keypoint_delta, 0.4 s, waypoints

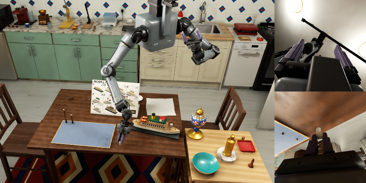R -108 1320 1283, -24 88 -42, 85 -1 -52, 19. L 369 585 1590, -45 -88 -13, 84 -37 -40, 94. Base. Camera 1379, 1 56 83, 100 -1 0

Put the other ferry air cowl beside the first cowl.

R514393504517500491485501511 L500500500 B500500500
